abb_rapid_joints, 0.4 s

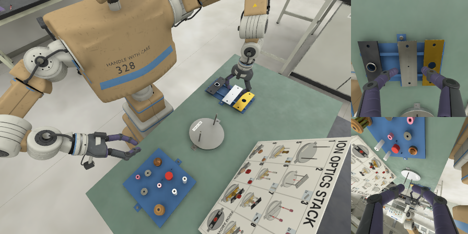R joints 50 68 -26 132 -67 11 -28, 365 -204 167, 30 71 -64, -94 13 -30, 15, tips 0 -19 145, 0 13 144. L joints -51 142 37 113 -53 16 -13, 375 330 53, 0 0 -100, 98 18 0, 51, tips 0 34 146, 0 -33 146. Torso joints 424. Base. Camera 621 -205 663, -44 30 -85, 63 78 -5
T_ROB_R: MoveAbsJ [49.6,67.6,-26.3,131.9,-66.7,11.5,-28.4], vmax, fine, tool0;
T_ROB_R: g_MoveTo 14.7;
T_ROB_R: Set_thumb [0.0,-18.8,144.5];
T_ROB_R: Set_index [0.0,12.6,144.2];
T_ROB_L: MoveAbsJ [-50.6,142.5,36.5,112.6,-53.3,15.8,-13.2], vmax, fine, tool0;
T_ROB_L: g_MoveTo 50.8;
T_ROB_L: Set_thumb [0.0,34.4,146.0];
T_ROB_L: Set_index [0.0,-33.0,146.2];
Set_torso [424.0];
Set_base [0.0,0.0,0.0];

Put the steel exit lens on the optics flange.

T_ROB_R: MoveAbsJ [51.1,66.3,-31.3,134.2,-71.7,-1.3,-70.6], vmax, fine, tool0;
T_ROB_R: g_MoveTo 25.1;
T_ROB_R: Set_thumb [0.0,-21.1,145.8];
T_ROB_R: Set_index [0.0,20.6,146.5];
T_ROB_L: g_MoveTo 51.9;
T_ROB_L: Set_thumb [0.0,34.5,146.3];
T_ROB_L: Set_index [0.0,-33.9,146.3];
Set_base [0.1,0.3,0.0];
